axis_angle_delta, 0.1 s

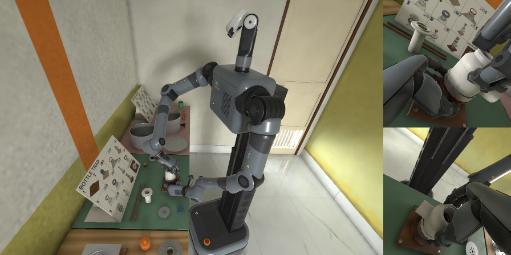R 368 -77 125, 0 -1 -100, -88 47 -1, 55, tips 16 10 124, 27 83 125, 6 82 125, -13 40 64. L 368 -66 41, 0 -93 -38, -99 -5 12, 35, tips 17 -12 123, 27 -82 125, 6 -45 63, -14 -42 57. Base. Camera 501 663 930, -28 -79 -54, -95 30 4

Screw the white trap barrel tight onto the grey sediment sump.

right position: -0.1 -0.1 0.0; rotation: 0.01 -0.01 -1.00 27.3; gripper: 3.9; thumb: 0.3 3.1 -0.6; index: -0.1 -1.7 -0.2; middle: 0.0 -1.6 -0.4; ring: 0.0 0.0 -0.3
left position: 0.0 0.0 0.0; rotation: 0.34 -0.17 0.92 0.1; gripper: 2.0; thumb: 0.5 -3.2 -0.7; index: -0.3 3.2 -0.8; middle: 0.0 0.0 0.0; ring: 0.0 0.0 0.0
base: 0.0 0.0 0.0
